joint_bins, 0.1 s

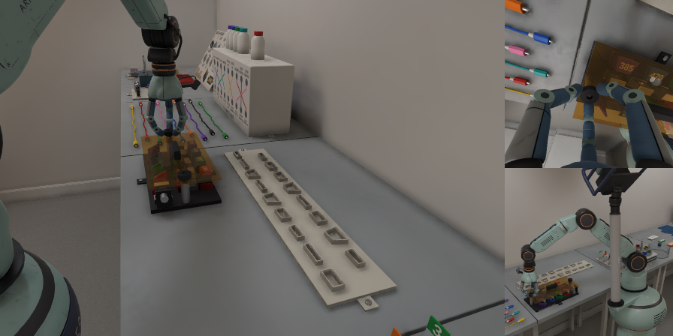R joints -60 41 82 -8 54 168, 282 502 81, 0 0 -100, -24 -97 0, 25, tips 0 -19 147, 18 11 146, -19 11 147. Torso joints 283. Base. Camera 185 -399 393, 32 84 -43, 94 -35 3

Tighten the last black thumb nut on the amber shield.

128 128 128 128 128 113 55 128 126 128 129 129 128 127 129 128 128 128 128 128
